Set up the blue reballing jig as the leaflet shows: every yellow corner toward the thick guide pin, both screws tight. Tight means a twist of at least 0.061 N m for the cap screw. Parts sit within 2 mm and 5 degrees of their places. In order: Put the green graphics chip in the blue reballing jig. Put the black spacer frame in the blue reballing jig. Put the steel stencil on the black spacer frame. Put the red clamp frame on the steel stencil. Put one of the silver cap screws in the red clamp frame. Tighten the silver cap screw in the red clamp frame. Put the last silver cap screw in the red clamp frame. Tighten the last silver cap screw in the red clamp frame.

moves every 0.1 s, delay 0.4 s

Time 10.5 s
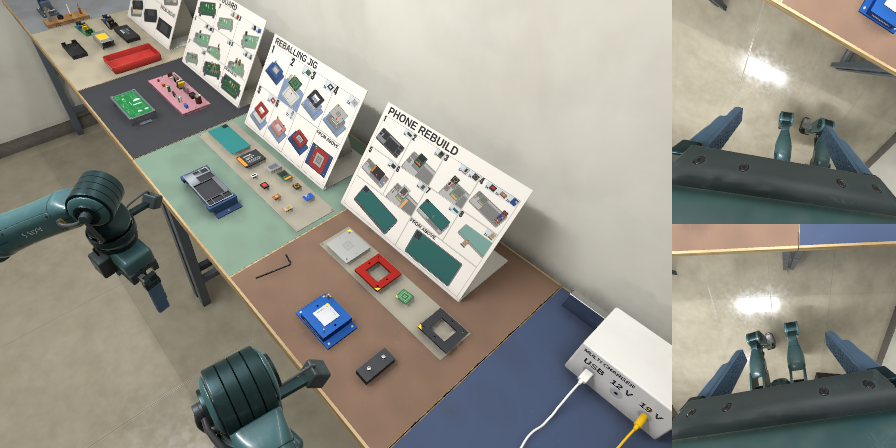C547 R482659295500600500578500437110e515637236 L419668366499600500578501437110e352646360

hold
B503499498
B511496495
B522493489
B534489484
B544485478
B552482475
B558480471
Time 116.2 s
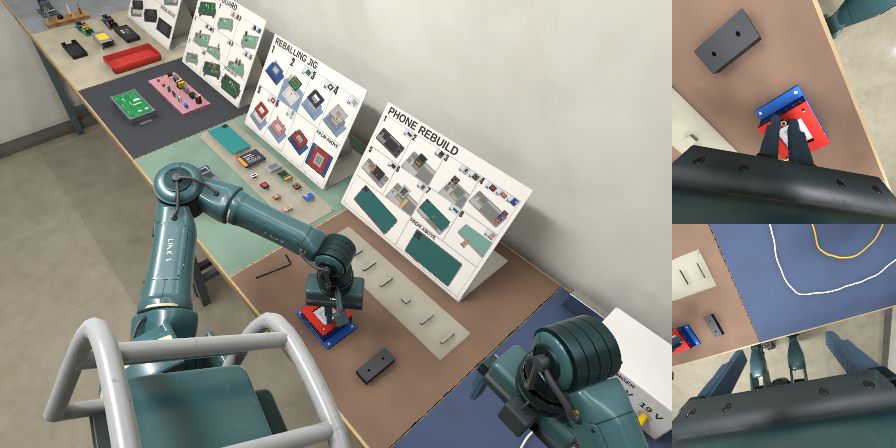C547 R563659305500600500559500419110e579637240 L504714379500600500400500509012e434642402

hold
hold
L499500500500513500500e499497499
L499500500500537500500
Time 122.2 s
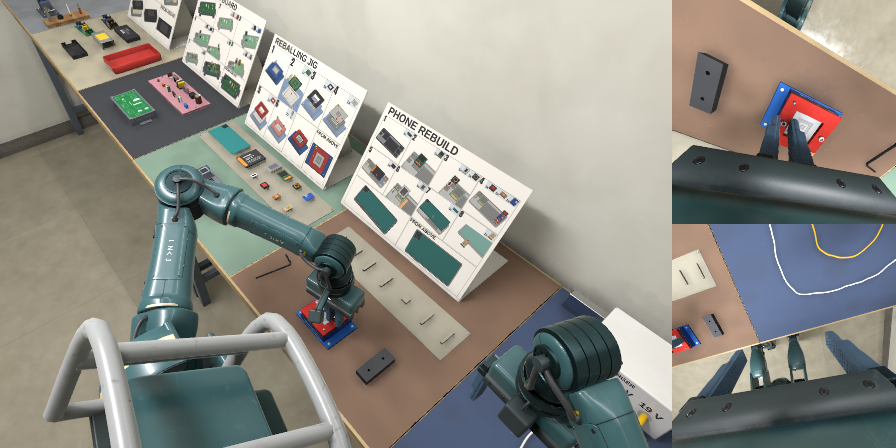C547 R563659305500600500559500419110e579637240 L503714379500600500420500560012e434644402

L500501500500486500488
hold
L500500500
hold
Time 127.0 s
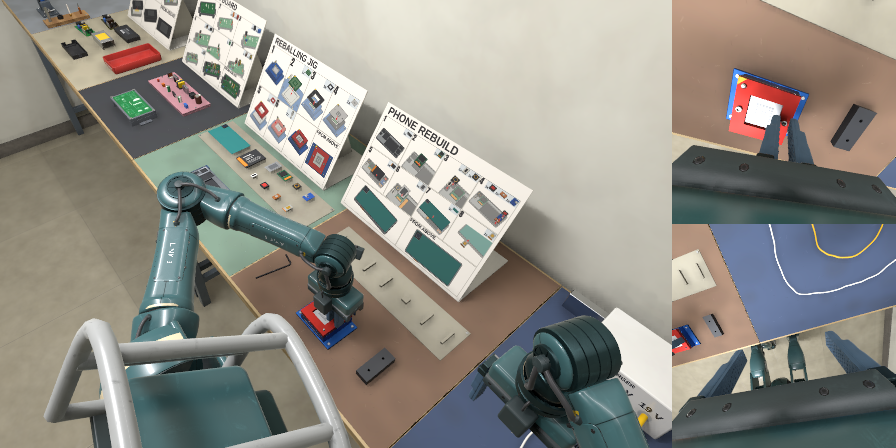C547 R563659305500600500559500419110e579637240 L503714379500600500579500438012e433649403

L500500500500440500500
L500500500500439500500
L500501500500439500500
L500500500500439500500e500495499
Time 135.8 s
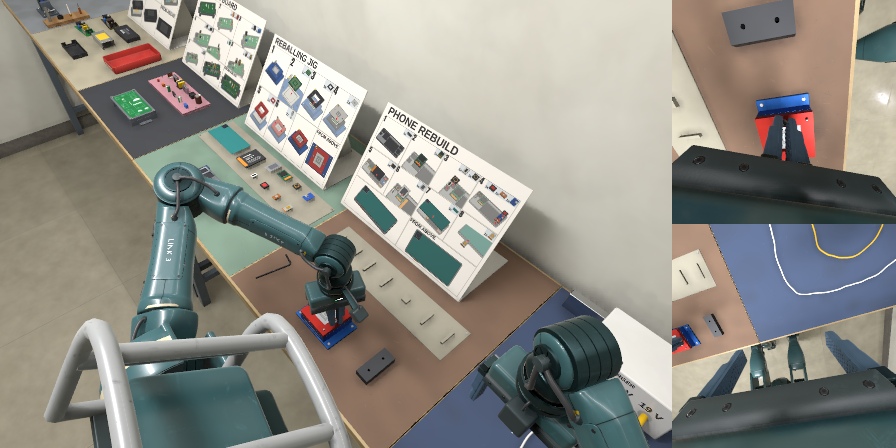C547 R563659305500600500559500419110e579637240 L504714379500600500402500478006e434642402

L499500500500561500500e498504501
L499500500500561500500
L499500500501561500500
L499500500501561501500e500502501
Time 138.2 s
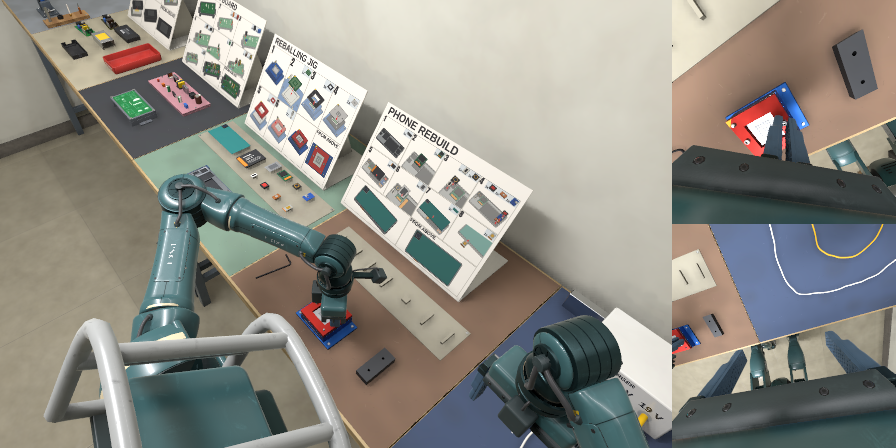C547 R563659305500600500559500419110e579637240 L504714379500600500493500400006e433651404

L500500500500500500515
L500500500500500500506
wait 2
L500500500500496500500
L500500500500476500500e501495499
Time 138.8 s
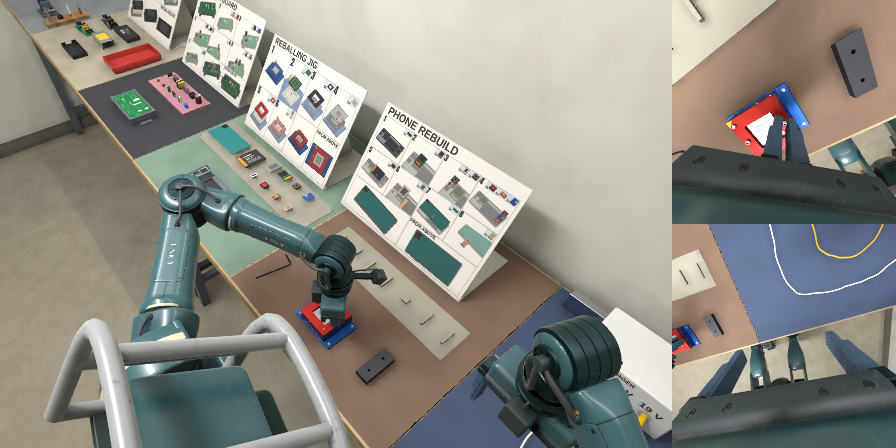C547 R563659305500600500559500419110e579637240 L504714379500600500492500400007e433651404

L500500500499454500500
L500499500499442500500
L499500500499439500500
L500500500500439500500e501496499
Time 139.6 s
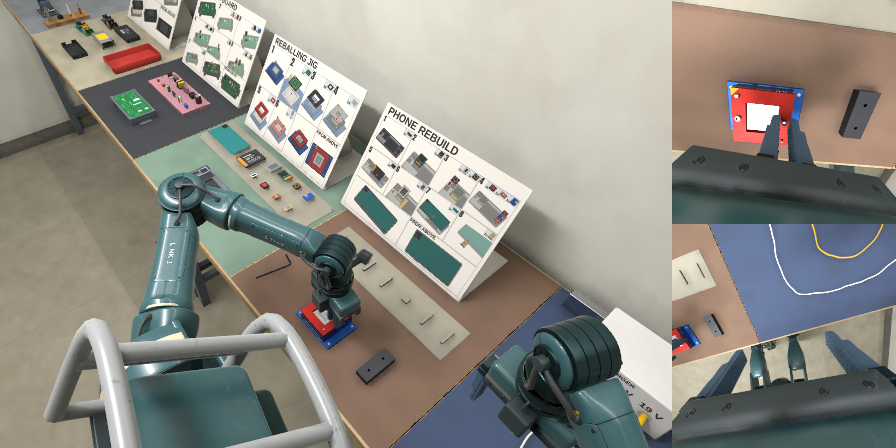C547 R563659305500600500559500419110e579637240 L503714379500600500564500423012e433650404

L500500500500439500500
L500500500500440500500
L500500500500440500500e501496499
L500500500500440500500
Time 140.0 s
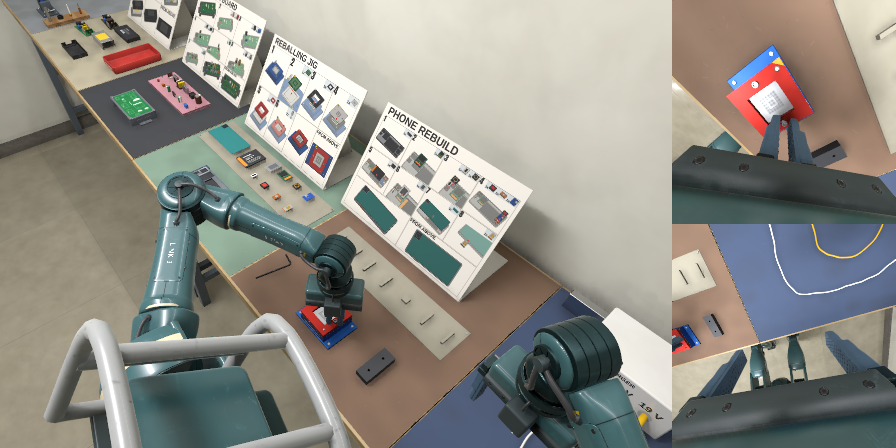C547 R563659305500600500559500419110e579637240 L503714379500600500600500499012e434649403

L500500500500439499500
L500500500499439499500e499496499
L500500500499439500500
L500500500499440500500
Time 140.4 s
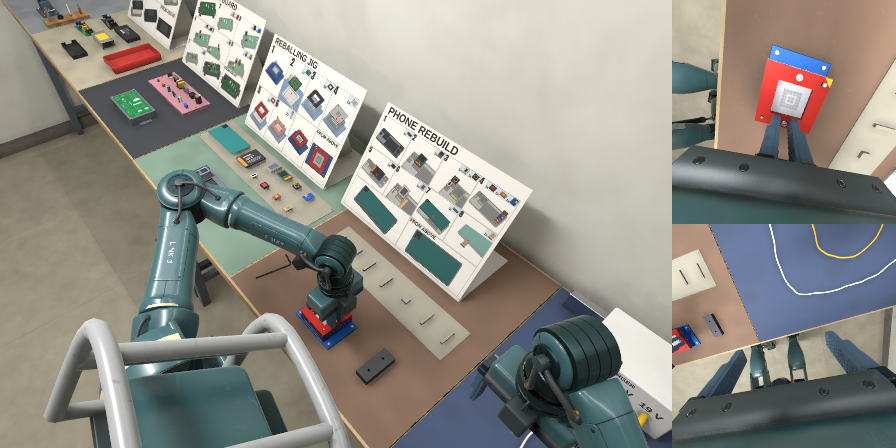C547 R563659305500600500559500419110e579637240 L503714379500600500565500576012e434648403

L500500500500440500500e500496499
L500500500500440500500
L500500500500439500500e502494498
L500500500499439500500
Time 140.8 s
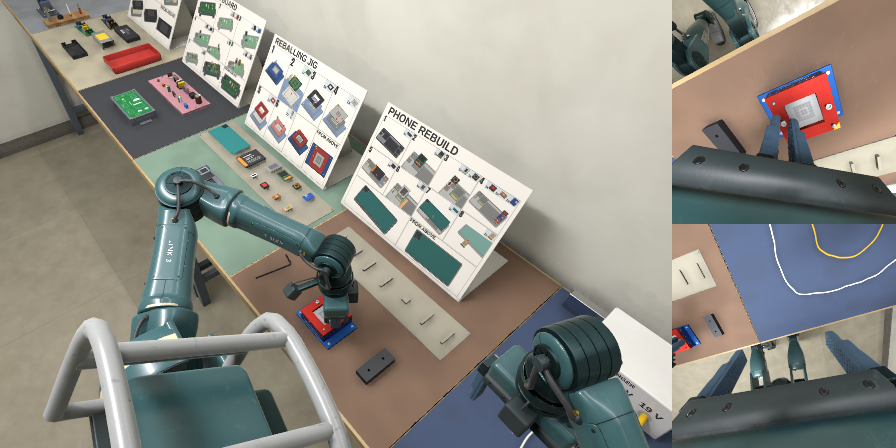C547 R563659305500600500559500419110e579637240 L503714379500600500494500600012e434646403

L500500500499439500500
L500500500499440500500e502495498
L500500500500444500500
L500499500500463500500
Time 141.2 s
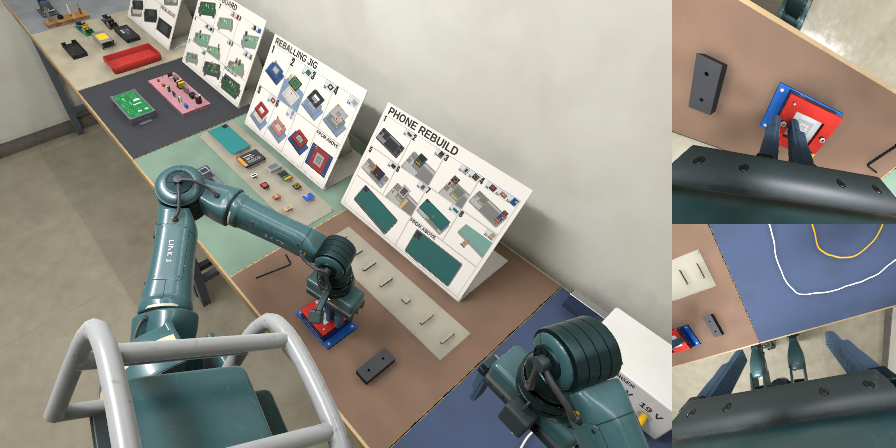C547 R563659305500600500559500419110e579637240 L503714379500600500414500551012e434644402

L500500500500485500488
hold
hold
hold
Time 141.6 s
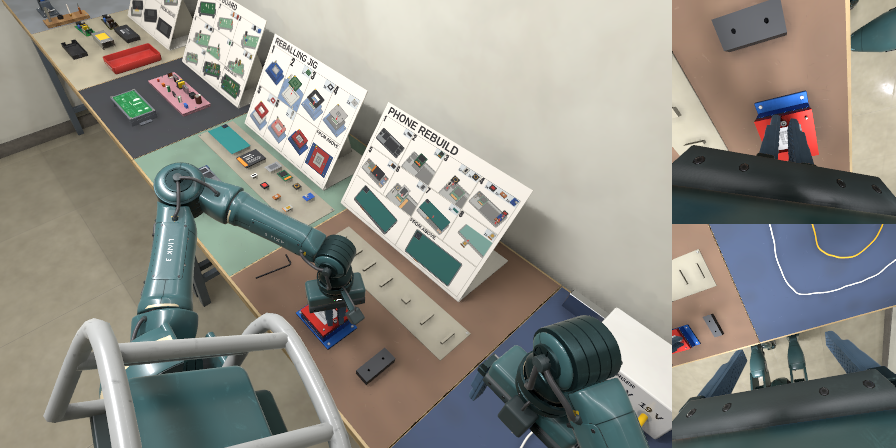C547 R563659305500600500559500419110e579637240 L503714379500600500405500469012e434642402

L500500500500505500500
L500500500500524500500
L500500500500545500500e499502501
L499500500500557500500
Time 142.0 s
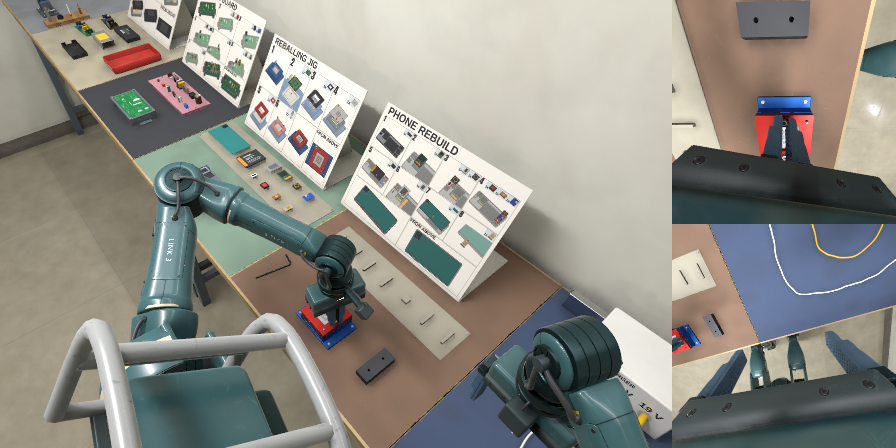C547 R563659305500600500559500419110e579637240 L504714379500600500410500456007e434642402

L499500500501559500500
L499500500501559500500e499505501
L499500500501559500500
L499500500501559501500e500502501
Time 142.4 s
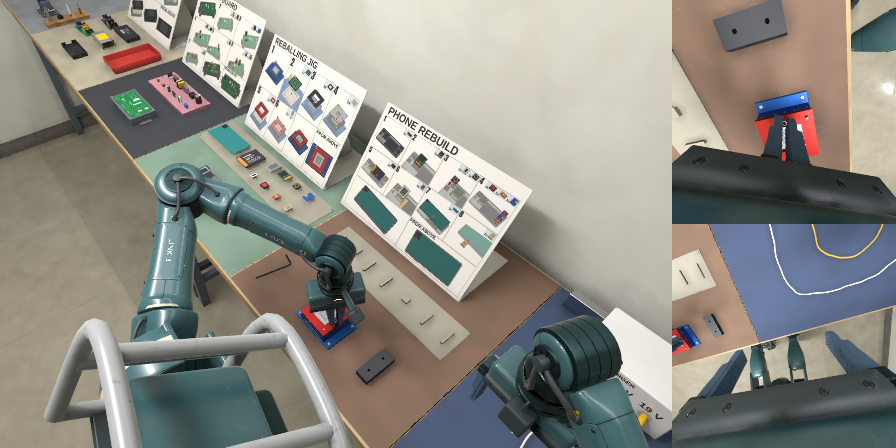C547 R563659305500600500559500419110e579637240 L504714379500600500401500488006e434643402

L499500500501560501500
L499500500501560501500
L499500500500559500500e499503500
L499500500500559500500
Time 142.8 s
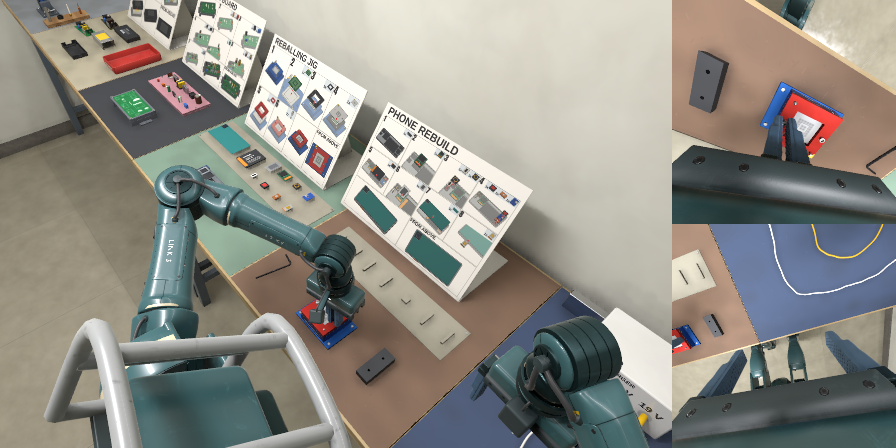C547 R563659305500600500559500419110e579637240 L504714379501600500426500567006e434645402

L499500500501560500500
L499500500501560501500e501502501
L499500500501559501500
L499500500501559501500
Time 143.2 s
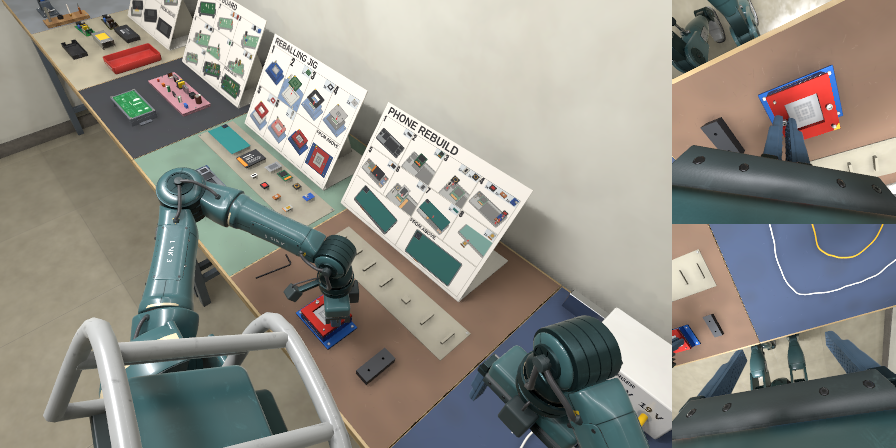C547 R563659305500600500559500419110e579637240 L504714379500600500502500600006e434646403

L499500500500559500500e499502500
L499500500500559500500
L499500500501560500500
L499500500501560500500e501501500
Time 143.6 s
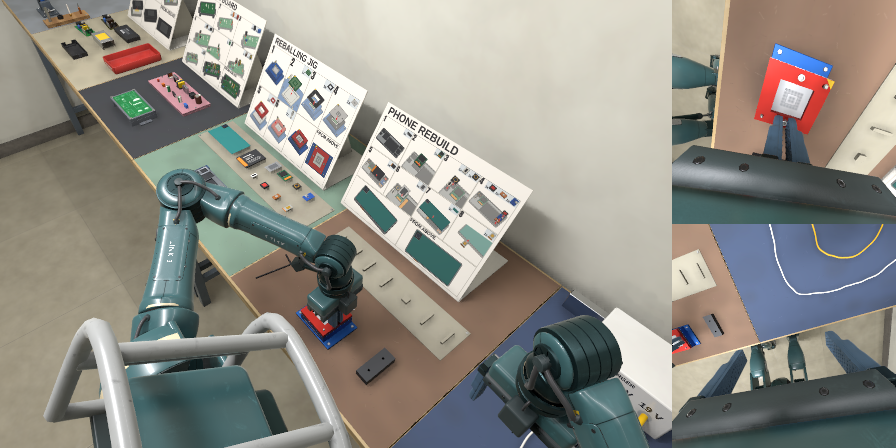C547 R563659305500600500559500419110e579637240 L504714379500600500577500564006e434648403

L500500500501559501500
L500500500501559501500
L500500500501558500500
L500500500500551500500e500501500
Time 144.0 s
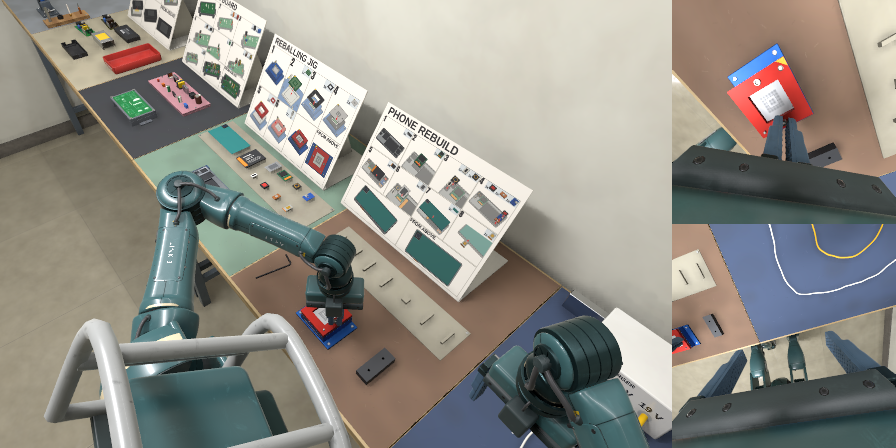C547 R563659305500600500559500419110e579637240 L504714379501600500599499484006e433649403

L500500500500543500500
L500500500500532500500
L500500500500523500500
L500500500501516500500
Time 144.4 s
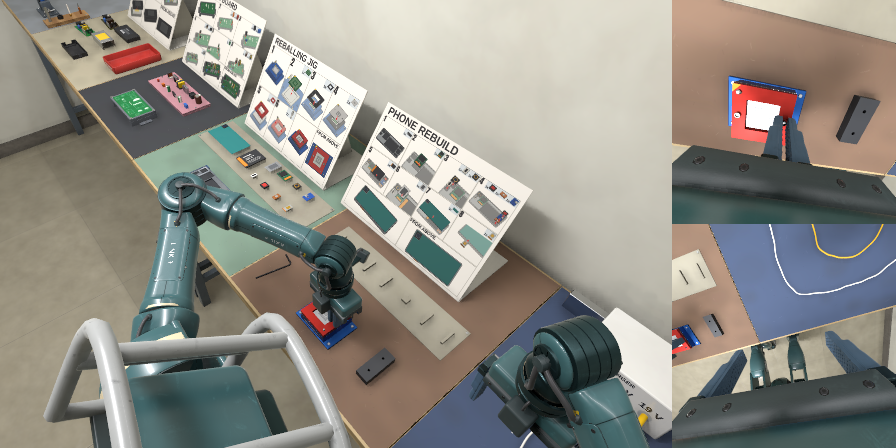C547 R563659305500600500559500419110e579637240 L504714379500600500562500421006e433650404

L500500500501512500500
L500500500500509500500
L500500500500506500500
hold
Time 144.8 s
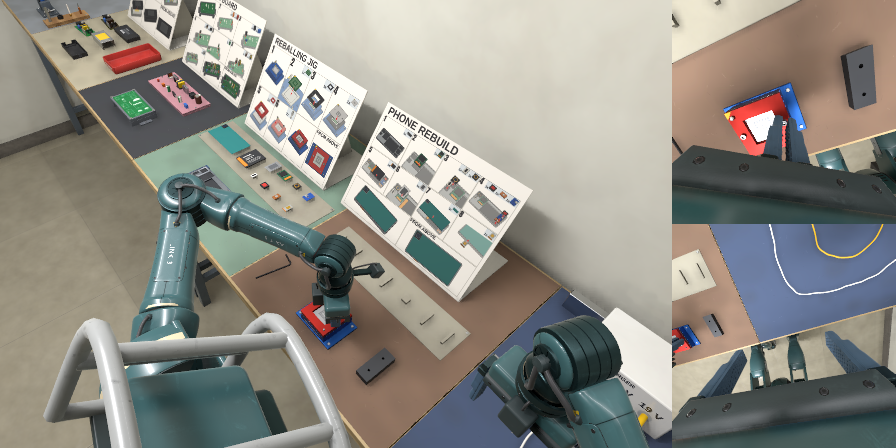C547 R563659305500600500559500419110e579637240 L503714379500600500507500400006e433651404

L500500500500501500500
hold
hold
L500500500500502500500
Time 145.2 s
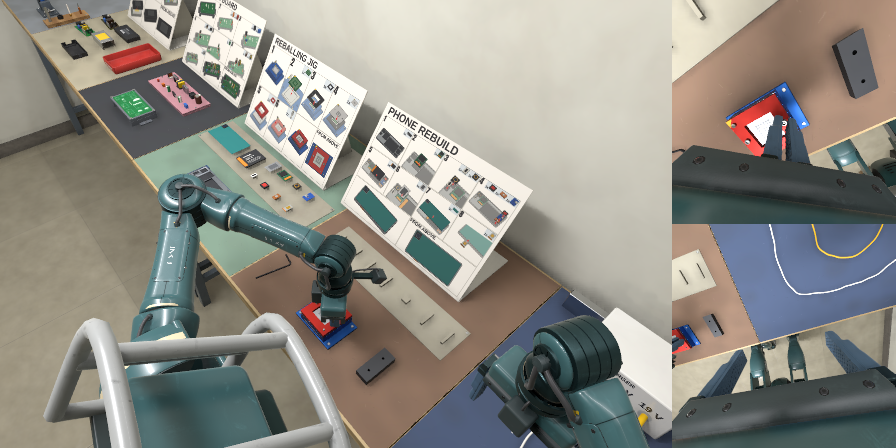C547 R563659305500600500559500419110e579637240 L503714379500600500493500400006e433651404

L500500500500505500500
L500500500500505500500
L500500500500504500500
hold
hold
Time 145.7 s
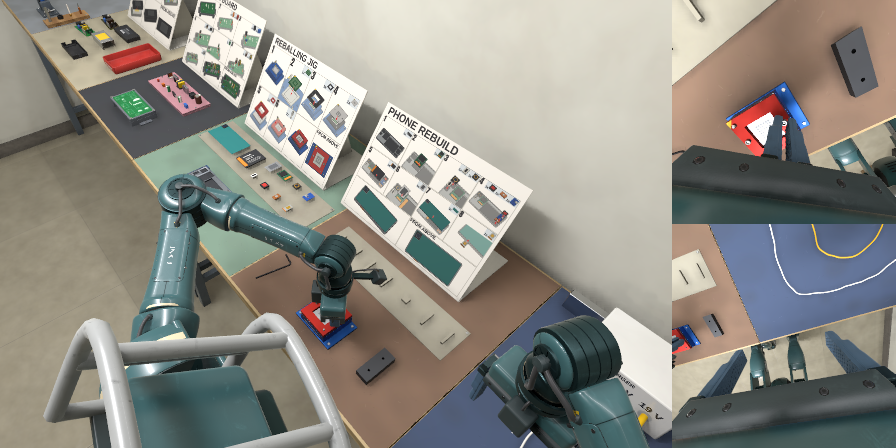C547 R563659305500600500559500419110e579637240 L503714379500600500492500400006e433651404

L500500500500501500514
L500500500500501500508
L500500500500500500500
hold
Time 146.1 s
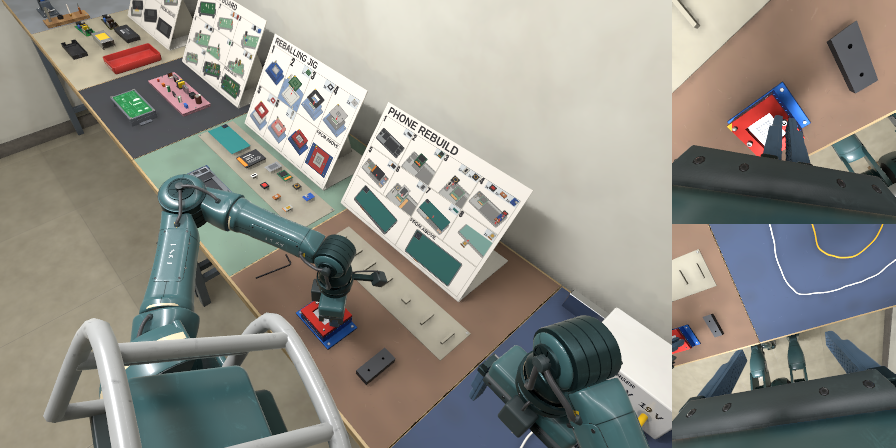C547 R563659305500600500559500419110e579637240 L503714379500600500486500401007e433651404

hold
hold
L500492500500499500540
L499482501500496500540
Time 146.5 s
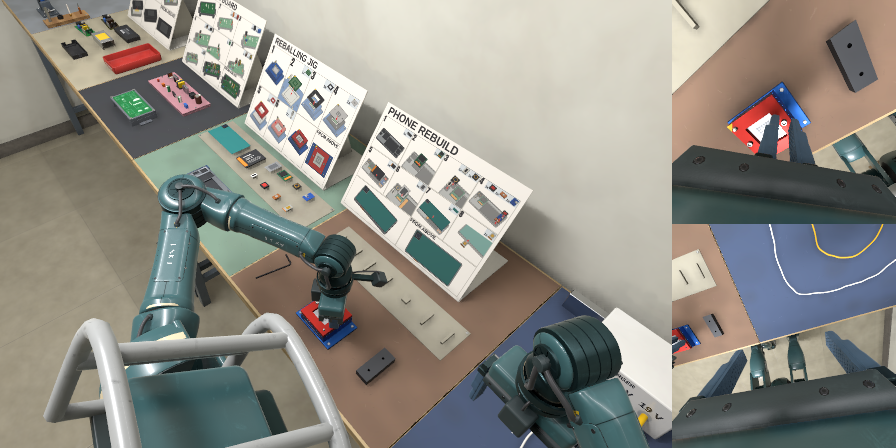C547 R563659305500600500559500419110e579637240 L503714379500600500485500401015e433651404

L495470504500486500540e491489497
L490464510500475500540e485489496
L480470520500465500540e474495495
L472481528500459500535
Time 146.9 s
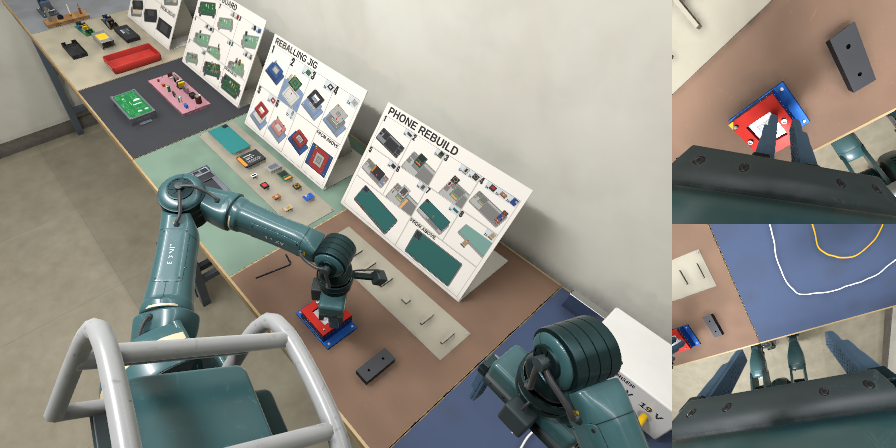C547 R563659305500600500559500419110e579637240 L503713379500600500486500401018e433651404

L468491531500457500500
L469495531500456500500
L469496531499456500500
L469496531499457500500
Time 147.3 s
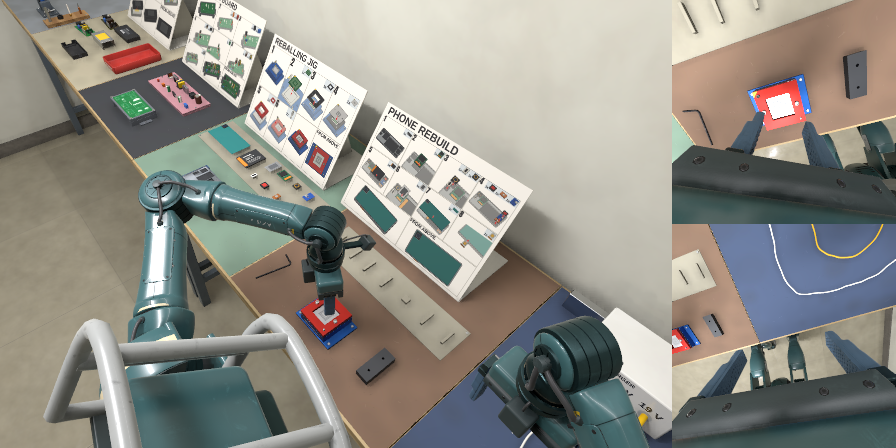C547 R563659305500600500559500419110e579637240 L497700385500600500526500403058e427648402

L469497530500461501500
L471497528500465501500
L474498525500472500500
L479498521500480500500
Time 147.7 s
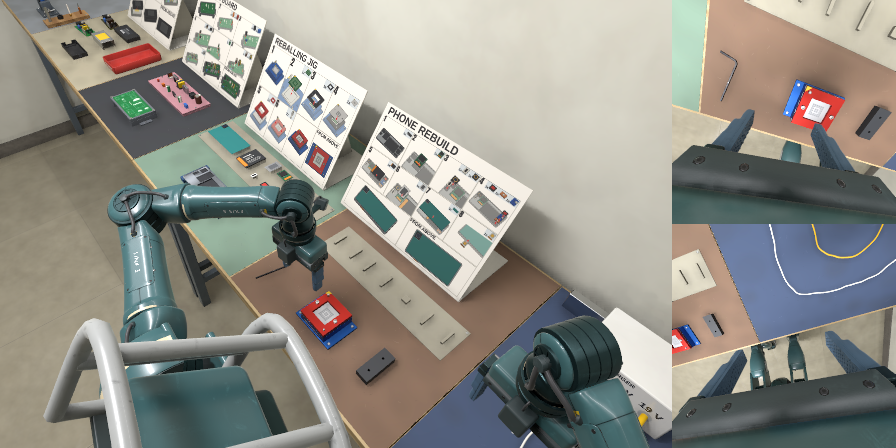C547 R563659305500600500559500419110e579637240 L486698396501600500573499432080e412654400

L485498515501488501500
L490499510501493501500
L495500505
L498500502500499500500
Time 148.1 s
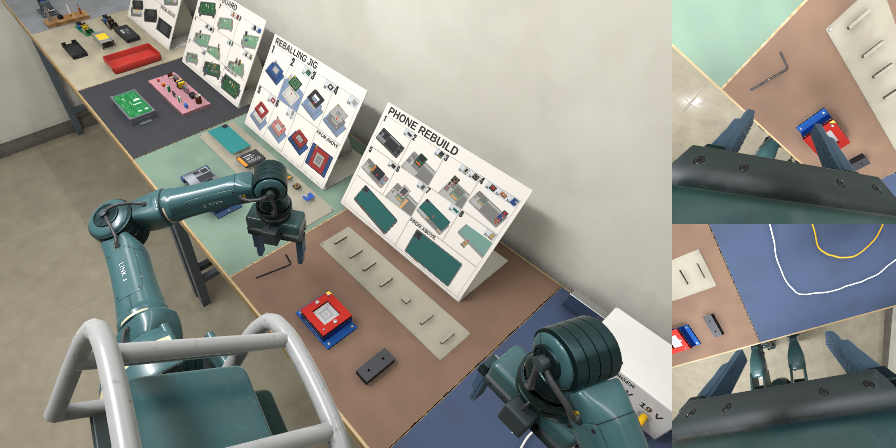C547 R563659305500600500559500419110e579637240 L473696408501600499597499476080e402660396

L500500500
hold
hold
hold
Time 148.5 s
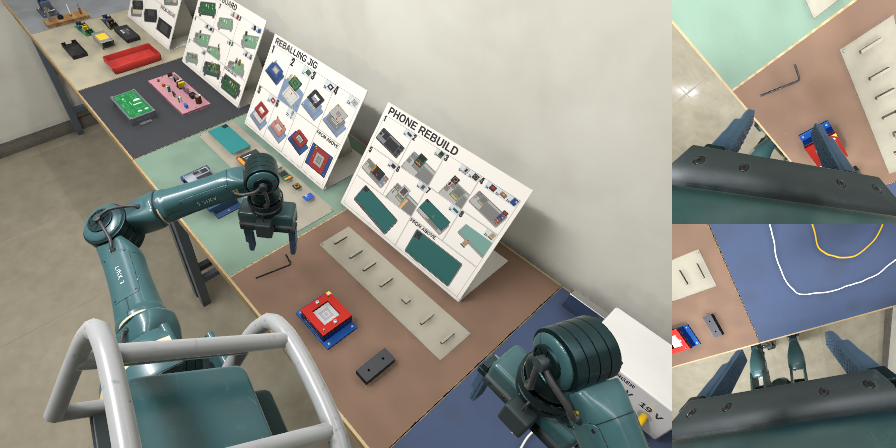C547 R563659305500600500559500419110e579637240 L469696412500600500599500489080e399662394

hold
L501500500
hold
hold
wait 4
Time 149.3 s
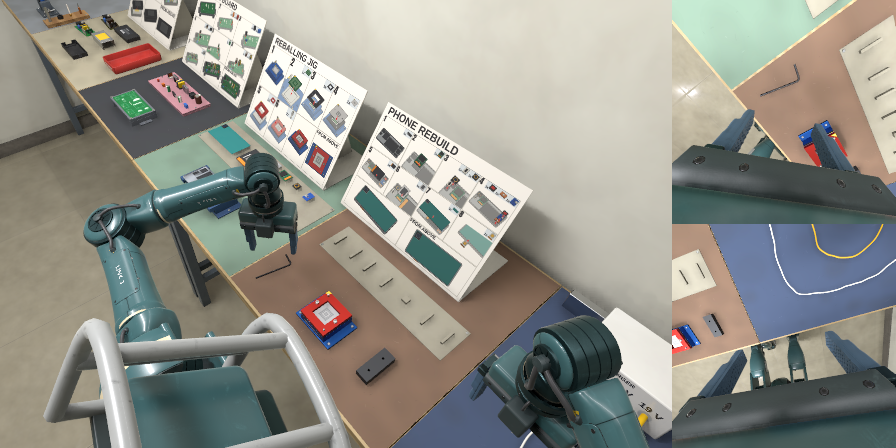C547 R563659305500600500559500419110e579637240 L469696412500600500599500489080e400662395

hold
hold
hold
hold
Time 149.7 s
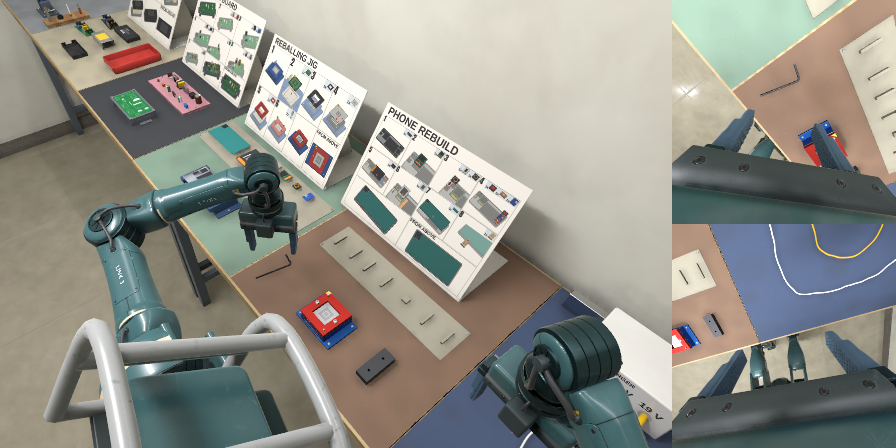C547 R563659305500600500559500419110e579637240 L469696412500600500599500489080e400662395

hold
hold
hold
hold
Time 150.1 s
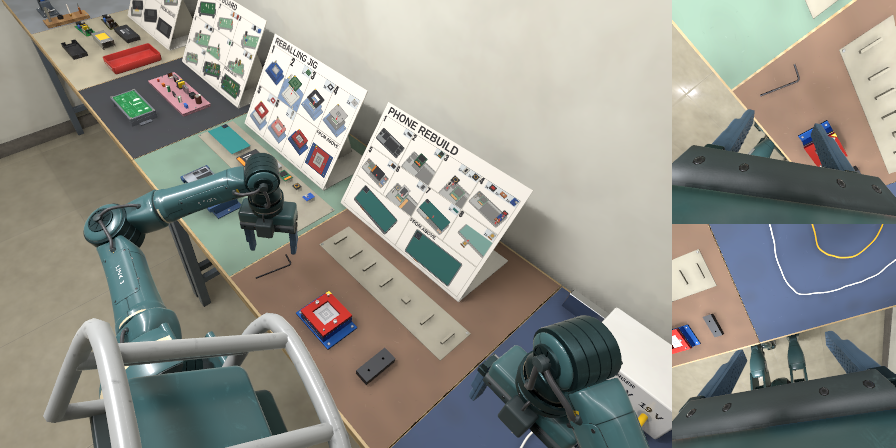C547 R563659305500600500559500419110e579637240 L469696412500600500599500489080e400662395

done
